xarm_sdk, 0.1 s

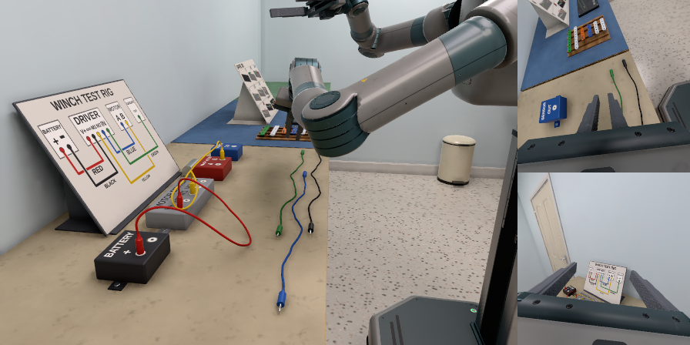R 592 -118 1267, 75 66 -7, 63 -73 -25, 128. L 558 -88 896, 17 -61 -77, -97 3 -24, 21. Camera 410 1128 1187, 20 -93 -32, -98 -21 0
right.set_servo_cartesian([591.8, -118.0, 1266.9, -105.6, -74.7, -33.3])
right.set_gripper_position(850)
left.set_servo_cartesian([557.8, -87.8, 895.9, -163.0, -36.0, -101.7])
left.set_gripper_position(139)

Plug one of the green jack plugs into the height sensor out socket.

right.set_servo_cartesian([591.5, -118.1, 1266.7, -105.6, -74.8, -33.3])
left.set_servo_cartesian([542.4, -144.6, 880.9, -177.3, -38.5, -90.1])
